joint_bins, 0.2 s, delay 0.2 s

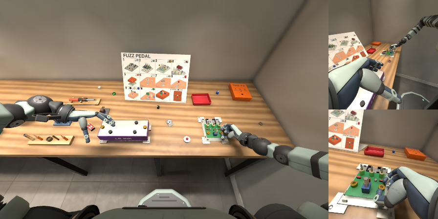R joints 123 77 9 114 -11 11 -42, 456 -312 28, 20 61 -77, 95 -32 0, 12, tips 14 22 91, 14 57 92, 5 36 62, -8 34 55. L joints 154 43 -19 111 -39 -58 -35, 354 238 225, -56 -51 -66, -67 75 -1, 81, tips 13 10 103, 18 -89 104, 3 -89 105, -11 -90 102. Torso joints 739. Base. Head 0 52. Camera 129 0 646, 62 0 -78, 0 -100 0

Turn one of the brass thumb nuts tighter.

128 128 128 128 128 128 128 37 128 128 128 128 128 128 128 128 128 128 128 128 128 128 128 128 128 128 128 255 128 128 128 128 128 128 128 128 128 128 128 128 128 128 128 128 128 128
